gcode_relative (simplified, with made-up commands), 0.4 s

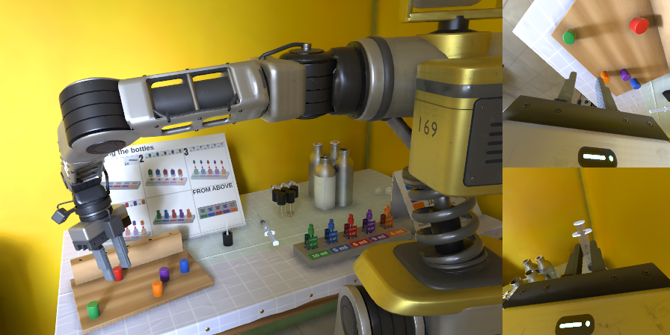R 539 -291 1046, 100 0 -2, 0 -100 0, 15. L 184 586 858, -7 -19 -98, 86 -51 4, 36. Base. Camera -532 367 1293, 94 -9 -31, -11 -99 -4

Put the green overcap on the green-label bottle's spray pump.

T1 G91 G1 X0.0 Y0.0 Z0.0 A0.0 B0.0 C0.0 S0.0
T2 G91 G1 X-15.3 Y48.5 Z-37.5 A-0.1 B1.8 C8.6 S36.0
